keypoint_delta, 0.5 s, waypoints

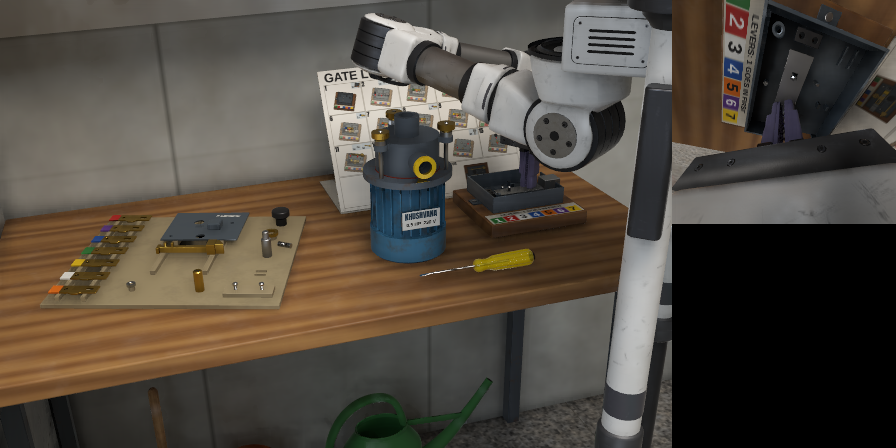R 355 595 1482, 0 100 0, -71 0 70, 4. Base. Camera 663, -2 41 91, 100 5 0

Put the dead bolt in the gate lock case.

R500513500496499503503499497
